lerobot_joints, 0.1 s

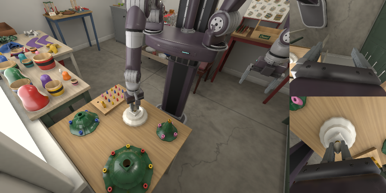R joints -18 57 24 82 0 17 139, 450 -63 860, 0 0 -100, 86 -51 0, 23. L joints 67 11 22 131 0 17 -74, 162 422 1051, 0 -1 -100, 12 99 -1, 94. Torso joints 831. Base. Camera 831 242 1429, -60 -38 -70, -54 84 1
{"right_j1.pos": -17.8, "right_j2.pos": 56.6, "right_j3.pos": 24.3, "right_j4.pos": 81.9, "right_j5.pos": -0.4, "right_j6.pos": 17.0, "right_j7.pos": 138.8, "right_grip.pos": 25, "left_j1.pos": 66.7, "left_j2.pos": 11.1, "left_j3.pos": 21.6, "left_j4.pos": 130.8, "left_j5.pos": 0.3, "left_j6.pos": 17.0, "left_j7.pos": -74.1, "left_grip.pos": 100, "t1.pos": 830.7, "forward.pos": 0.0, "left.pos": 0.0, "turn_left.pos": 0.0}

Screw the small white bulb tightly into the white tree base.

{"right_j1.pos": -17.9, "right_j2.pos": 56.4, "right_j3.pos": 24.8, "right_j4.pos": 81.9, "right_j5.pos": -0.1, "right_j6.pos": 16.4, "right_j7.pos": 164.6, "right_grip.pos": 19, "left_j1.pos": 66.7, "left_j2.pos": 11.1, "left_j3.pos": 21.6, "left_j4.pos": 130.8, "left_j5.pos": 0.3, "left_j6.pos": 17.1, "left_j7.pos": -74.1, "left_grip.pos": 100, "t1.pos": 830.6, "forward.pos": 0.0, "left.pos": 0.0, "turn_left.pos": 0.0}
